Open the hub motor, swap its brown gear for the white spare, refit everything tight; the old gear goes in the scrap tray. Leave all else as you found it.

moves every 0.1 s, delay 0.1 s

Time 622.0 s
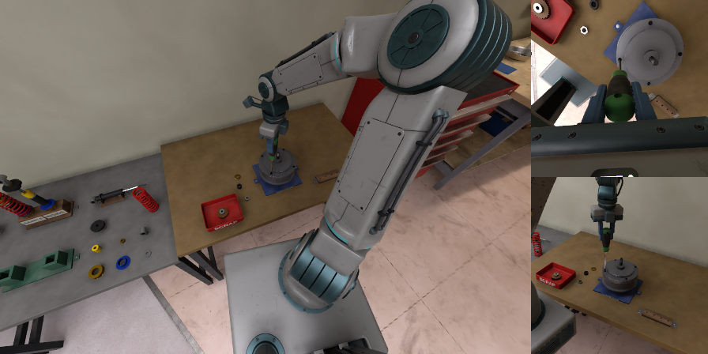C556 R505633369501600500547500588031e547526310 E488555

R500502499500503500500
hold
R500501500500496500500
R501496500500475500500
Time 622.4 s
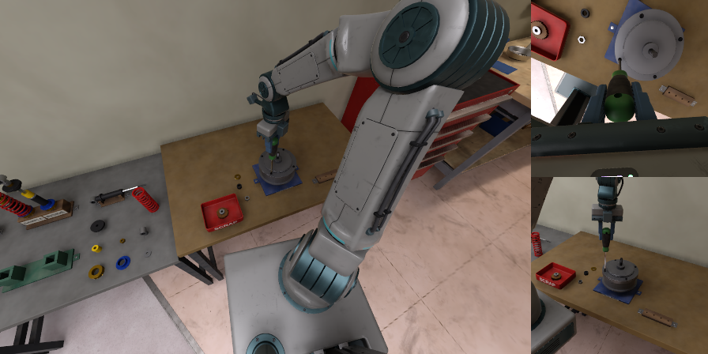C556 R505633369501600500559500581031e545525309 E488555

R501492500500453500500
R501493500500441500500
R501498500500438501500e525510508
R500501501500438501500e530515512
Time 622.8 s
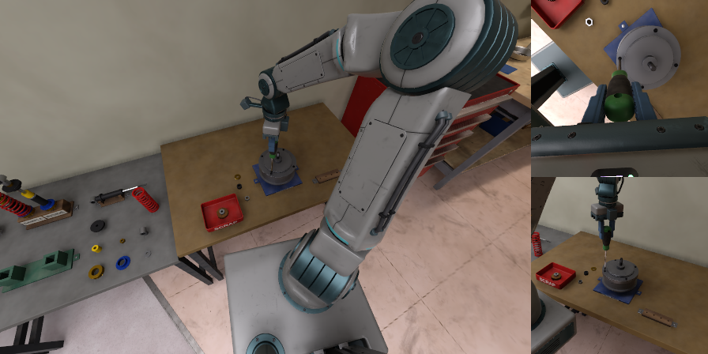C556 R506630369501600500507500600031e549526309 E488555

R501500501501438501500e531517513
R501500501501438500500
R500500500501437500500e530521515
R500500501500437500500
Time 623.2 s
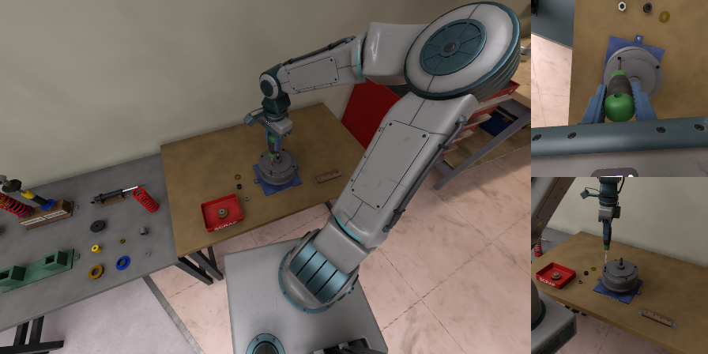C556 R506631370500600500427500568031e561533314 E488555

R501500501500438500500e530528517
R500500500501438501500
R500500500501438501500e526530516
R500500500501438500500
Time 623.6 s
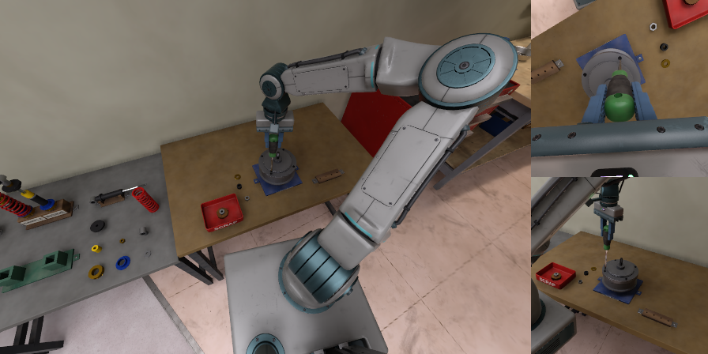C556 R506631370500600500401500485031e574543321 E488555

R500500501501438500500e519532518
R499500501500437500500
R500500501500437500500e515533517
R500501500501438500500
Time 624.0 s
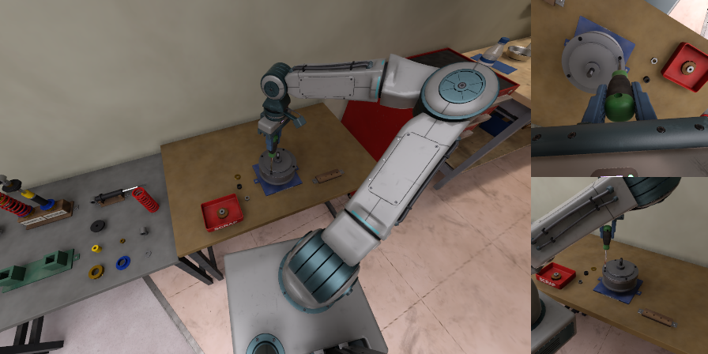C556 R506631370500600500450500413031e582556328 E488555

R499501499501438501500e511530514
R499500499501438501500
R499500500501437501500e506530514
R500501500501437500500
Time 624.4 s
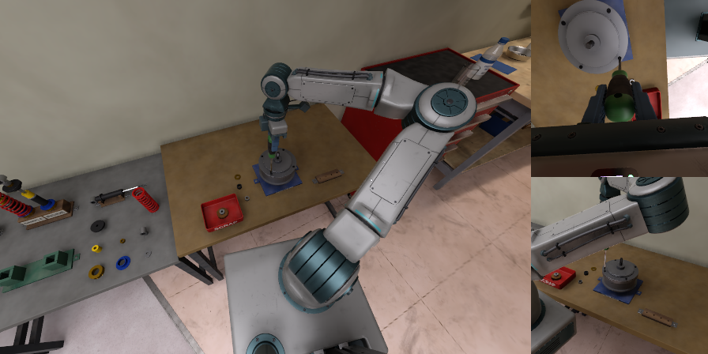C556 R506631370499600500536500407031e586569334 E488555

R500503500501442500500e503528512
R500505500500463500500
R500507500500489500500
R500504500500522500500
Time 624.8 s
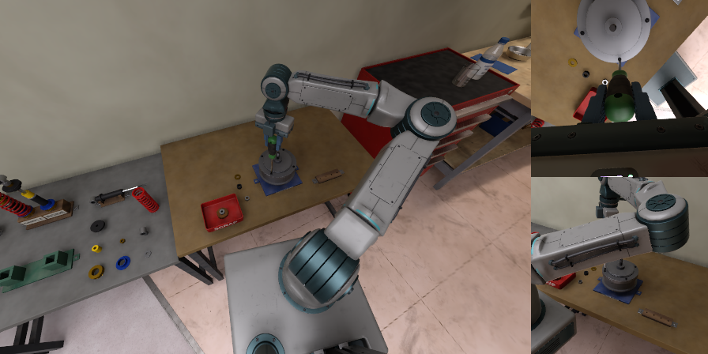C556 R506632370500600499590500457031e588579338 E488555

R500502500500547499500e498481492
R500502500499560499500
R500502500499563499500e495474489
R500502500499564500500
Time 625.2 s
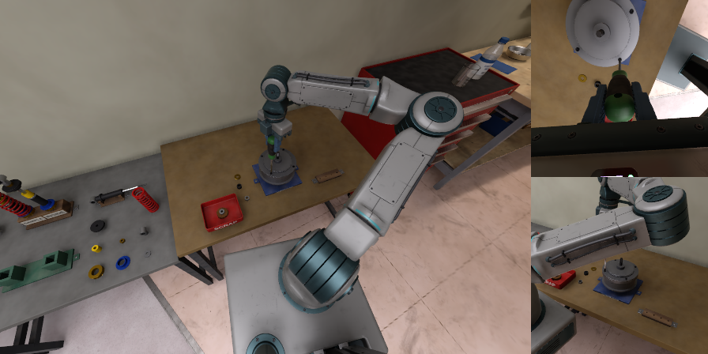C556 R506632370500600500557500418031e587573336 E488555

R500502500499564500500e492472488
R500502500499563499500
R500502500499563499500e488471487
R500502499499563499500
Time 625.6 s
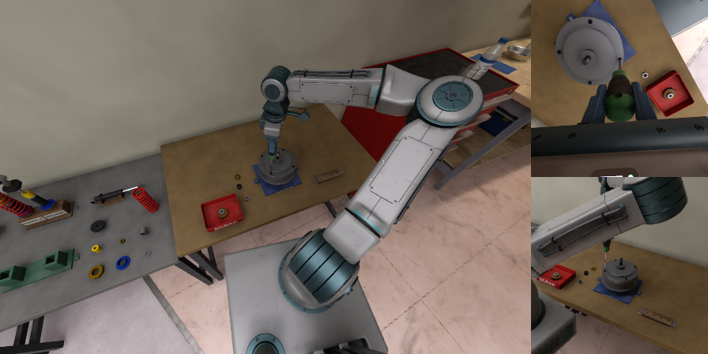C556 R506633370499600500471500404031e584561331 E488555

R500502499499564500500e483471485
R500502499500564499500
R499502499499563499500e478471485
R499502500499563500500
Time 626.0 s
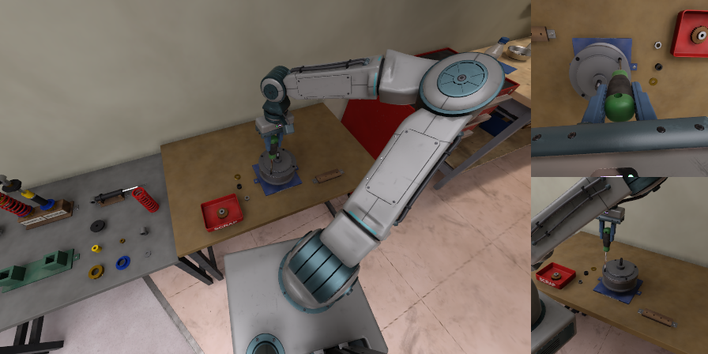C556 R506633370500600500407500463031e577548324 E488555

R500502500499563500500e475473486
R499502499500563500500e473474486
R499502499500563499500
R499502499499563499500e470479486
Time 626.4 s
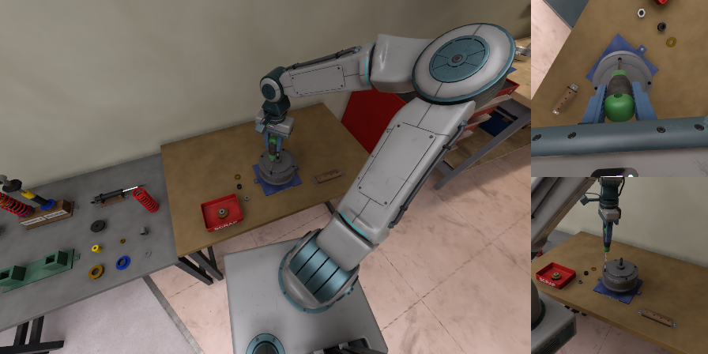C556 R506633370500600500413500549031e567538318 E488555

R499502500499563500500
R499502500500563500500e472484488
R499502499500563499500
R499502499499563499500e474488491
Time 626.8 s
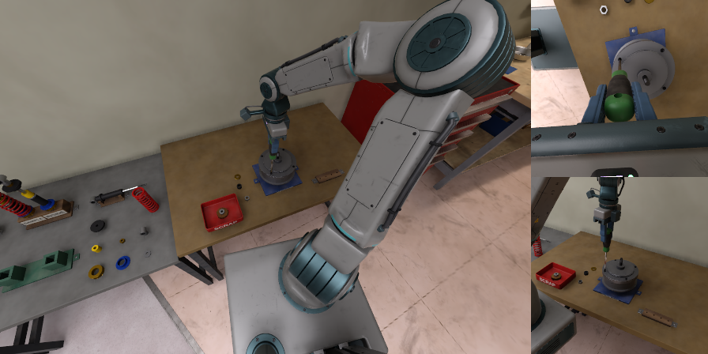C556 R506633370500600500484500599031e555529313 E488555

R499502500499559500500
R500502500500538500500
R500502499500515500500
R500502500500503500500
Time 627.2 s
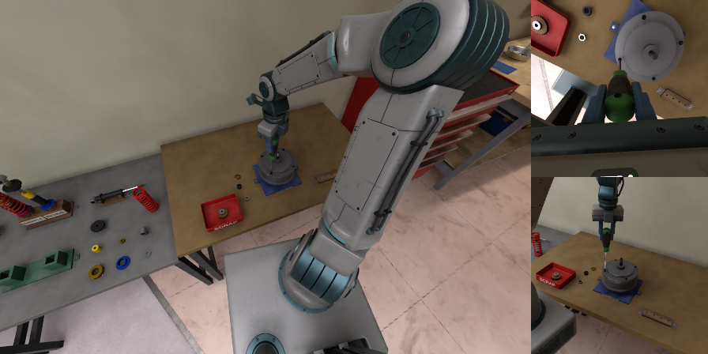C556 R505633369500600500557500582031e545525309 E488555

R500502500
hold
R500501500500496500500
R500496500500475500500
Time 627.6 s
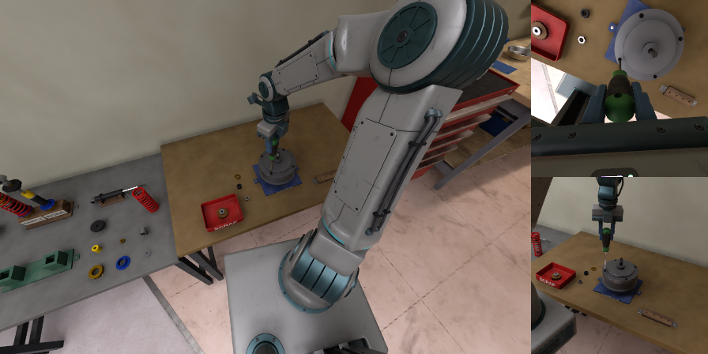C556 R505633369500600500559500581031e545525309 E488555

R501492500500452500500
R501493500500440500500e521506503
R501498500501438501500e526511508
R500501501501437501500
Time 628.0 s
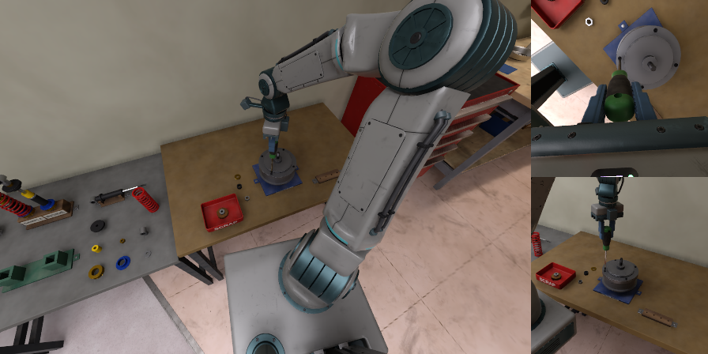C556 R506631369501600500507500600031e550526309 E488555

R501500500500437500500e529516513
R500500500500438500500
R501500501500438500500e532522516
R500500501501438501500
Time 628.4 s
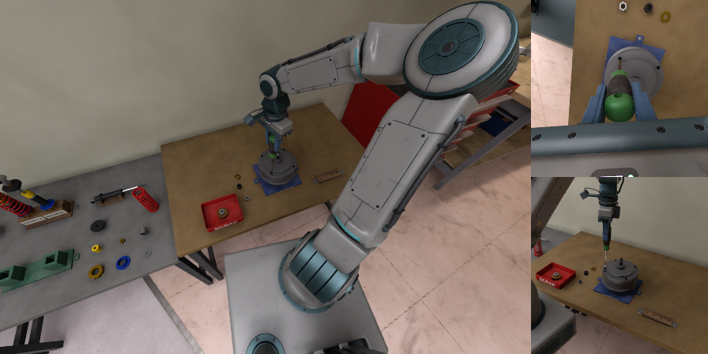C556 R506631369501600500426500568031e561533314 E488555

R500500501501438501500e530527516
R500500500501438500500
R500500500501437500500e525530517
R500500500501437500500
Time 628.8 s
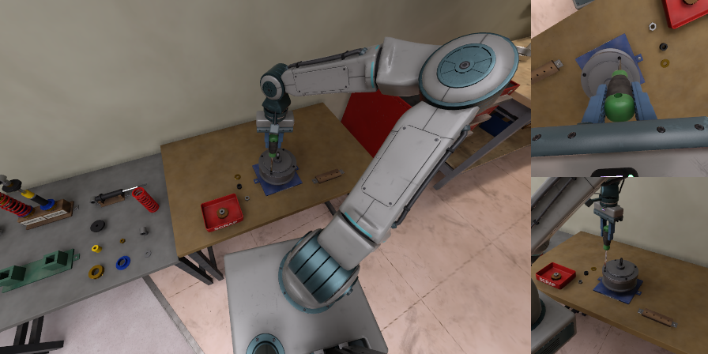C556 R506631370500600501401500485031e573543321 E488555

R500501501500438500500e520533518
R500500501500438500500
R499500500501438500500e515532516
R500500500501438501500
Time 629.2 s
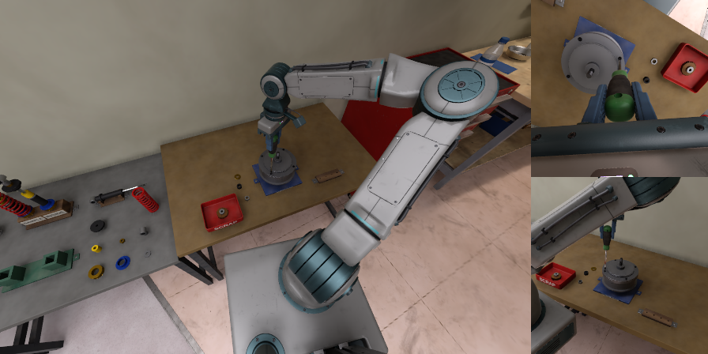C556 R506631370500600500450500413031e582556328 E488555

R500501500501438501500e511531515
R500500500501437500500
R499500500501437500500e506529514
R499501499501437500500
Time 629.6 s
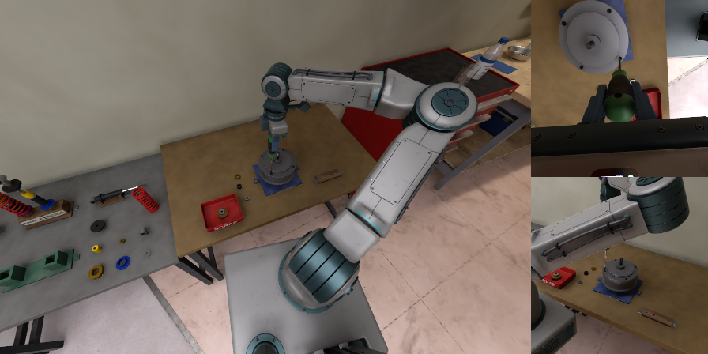C556 R506631370499600500536500407031e586568333 E488555

R500504500500442501500e503528512
R500505500500463500500e502519508
R500506500500489500500
R500504500500522500500
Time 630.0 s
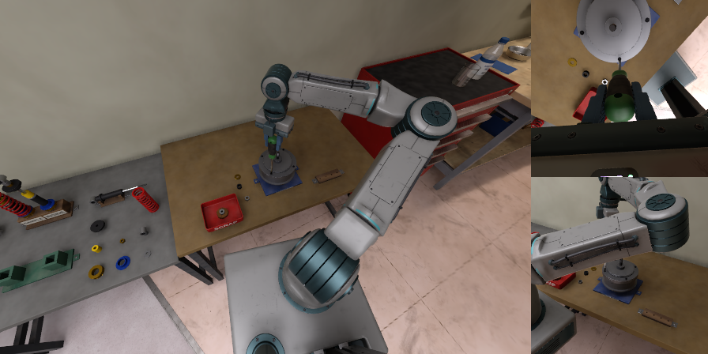C556 R506632370500600499590500457031e588579338 E488555

R500503500500548499500e498481492
R500502500499560499500
R500502500499563499500e495473489
R500502500499564499500
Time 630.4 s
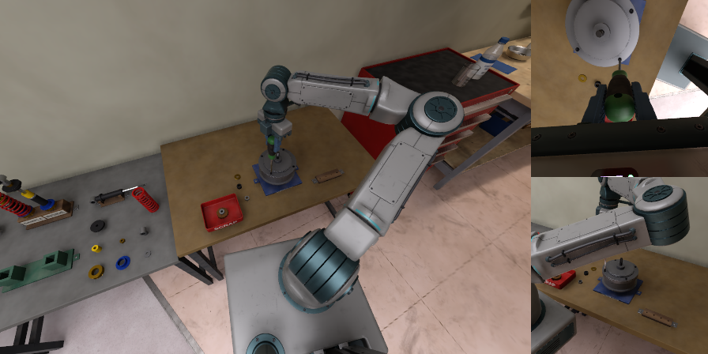C556 R506633370500600500557500418031e587573336 E488555

R500502500499564499500e492471487
R500502500499563499500
R500502500499563499500e488471486
R500502499500564499500e486471486
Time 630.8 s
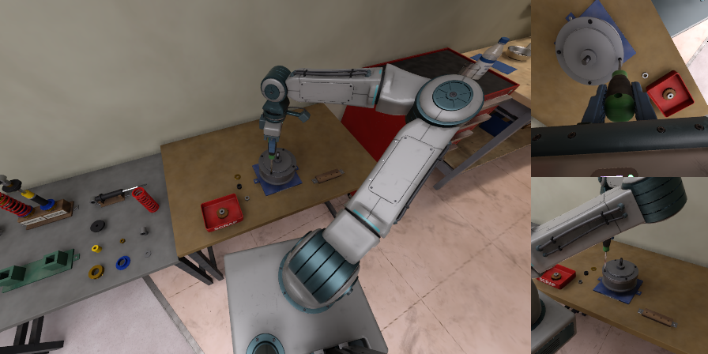C556 R506633370500600500471500404031e583561330 E488555

R500502499500564499500
R500502499499563500500e481469484
R500502500499563500500e479470485
R499501500499563500500e476471485
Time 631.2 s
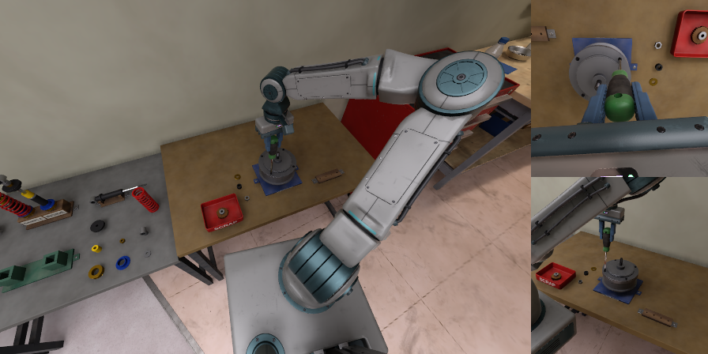C556 R506633370500600500407500463031e577548324 E488555

R499501499499563499500e473472485
R499501499500563499500
R499501499500563500500e471476485
R499502499500563500500
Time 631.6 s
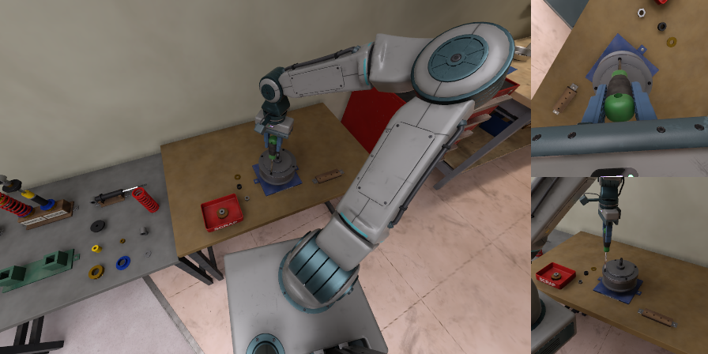C556 R506633370500600500413500549031e566537318 E488555

R499502500499563500500e471483488
R499502500499563500500
R499502500499562500500e474488491
R499502500499562499500
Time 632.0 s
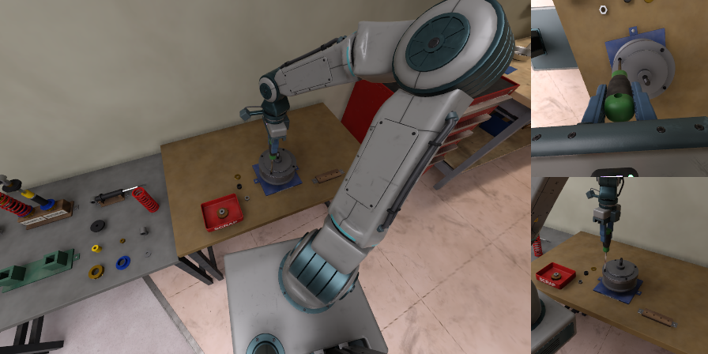C556 R506633370500600500485500599031e554529312 E488555

R499502500499558499500
R500502499500538500500
R500502499500515500500
hold
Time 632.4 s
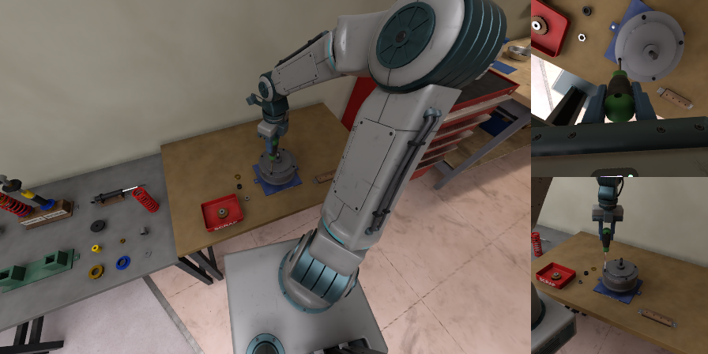C556 R505633369501600500557500582031e545525309 E488555

hold
R500496500500475500500
R501492500500450500500e517504501
R501493500500437500500e524507505
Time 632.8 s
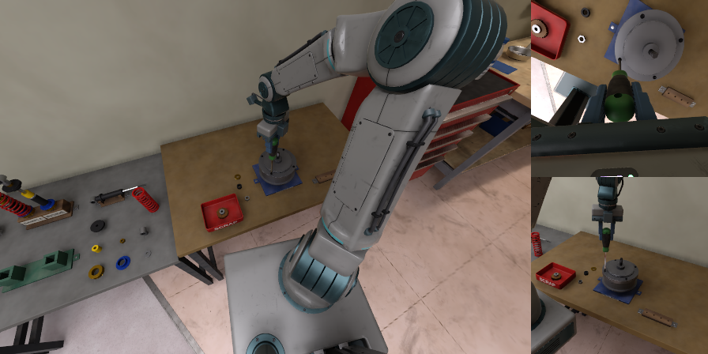C556 R505632369501600500550500587031e545525308 E488555

R501498501500437501500e527511509
R500501501501438501500e528513511
R500500500501438500500
R501500500501437500500e529518513
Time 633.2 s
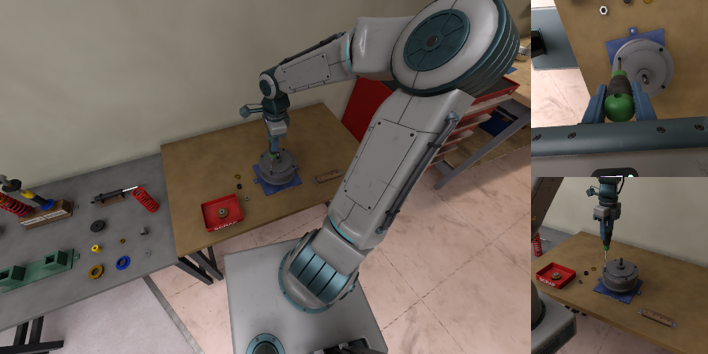C556 R506631369500600500463500593031e555529311 E488555

R500500500500437500500
R501500501500438500500e532525517
R500500501500438500500
R500500501501438501500e528529517
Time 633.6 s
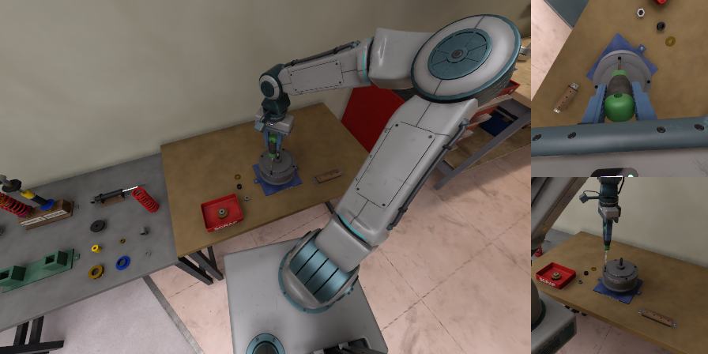C556 R506631370500600500404500529031e567537317 E488555

R500500500501438501500
R500500500501438500500e523531516
R500500500501438500500
R500501501500437500500e518532517
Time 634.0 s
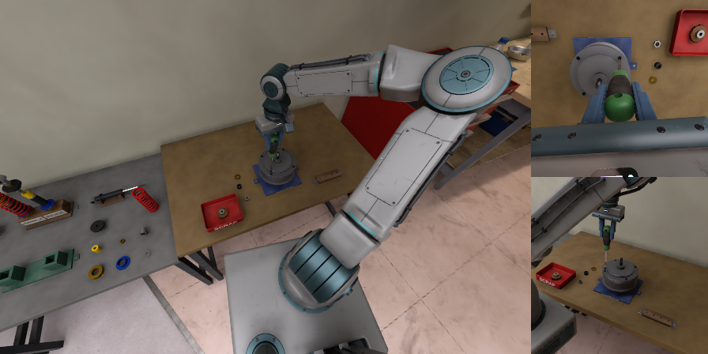C556 R506631370500600501417500444031e578549324 E488555

R500500500500437500500
R500500500501438500500e513531516
R499500500501438501500
R500500500501437501500e509531514
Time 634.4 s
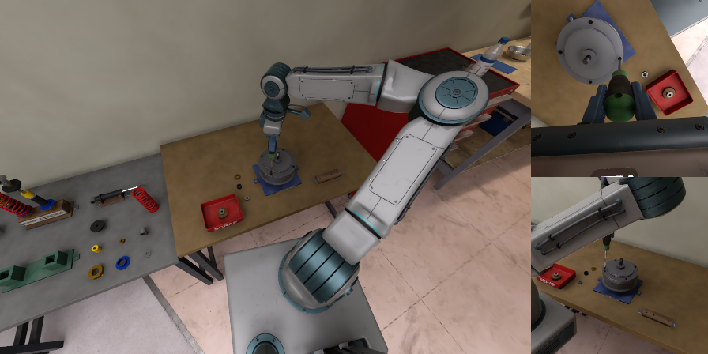C556 R506631370500600500492500400031e584562331 E488555

R500500500501437500500
R499502500501438500500e505529513
R499504500501442500500
R500505500500462501500
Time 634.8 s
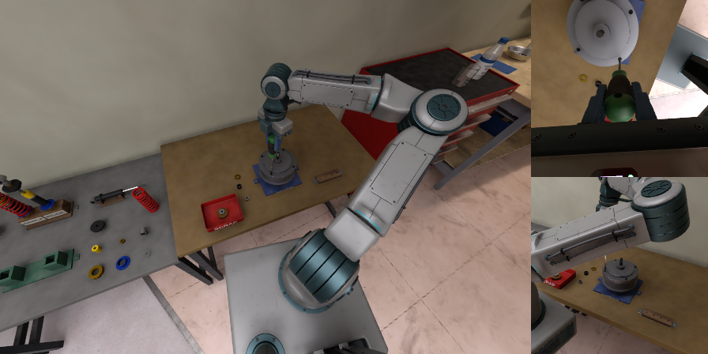C556 R506631370500600500573500431031e587574336 E488555

R500506499500489500500
R500504499500522500500e499495498
R500502500499548499500e498484494
R500502501499561499500
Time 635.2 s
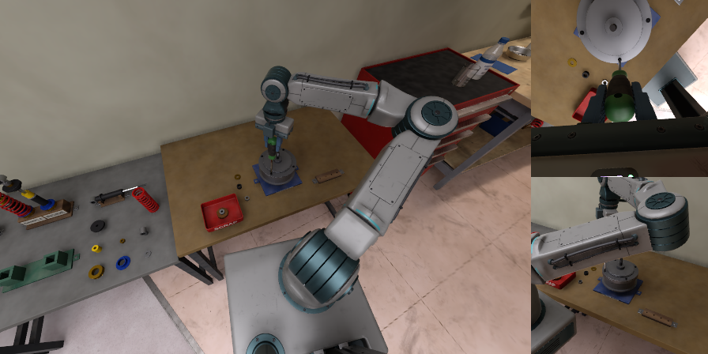C556 R506633370500600500585500448031e588577338 E488555

R500502500499563499500e494473489
R500502500499563499500
R500502500499564500500e492472487
R500502500500564500500
